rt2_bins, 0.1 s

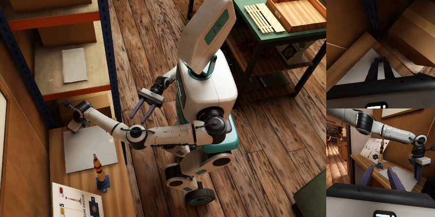R 342 6 140, 60 80 -10, 80 -60 0, 52. L 666 -34 30, 32 -20 -93, -52 -85 0, 18. Base. Camera 387 796 1311, -12 -58 -81, -99 14 5

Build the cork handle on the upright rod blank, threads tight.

0 128 128 128 128 128 128 152 128 129 137 128 128 128 254 128 128 128
